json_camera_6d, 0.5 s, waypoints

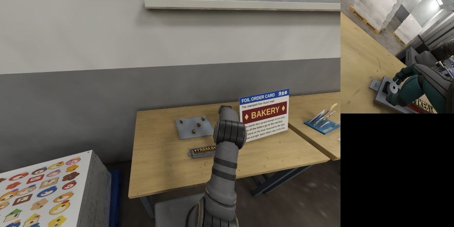R 314 199 686, -1 77 63, -11 63 -77, 32, tips 13 17 104, 20 62 105, 6 62 105. Base. Camera 625, 0 -78 -63
{"arm": {"position": [0.314, 0.199, 0.686], "rotation": [0.993, 0.080, -0.082, -0.114, 0.629, -0.769], "gripper": 0.032, "thumb": [0.013, 0.017, 0.104], "index": [0.020, 0.062, 0.105], "middle": [0.006, 0.062, 0.105]}, "base": [0.000, 0.000, 0.000]}

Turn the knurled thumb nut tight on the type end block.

{"arm": {"position": [0.314, 0.200, 0.686], "rotation": [0.775, -0.394, 0.493, 0.632, 0.493, -0.598], "gripper": 0.032, "thumb": [0.013, 0.017, 0.104], "index": [0.020, 0.061, 0.105], "middle": [0.006, 0.062, 0.105]}, "base": [0.000, 0.000, 0.000]}
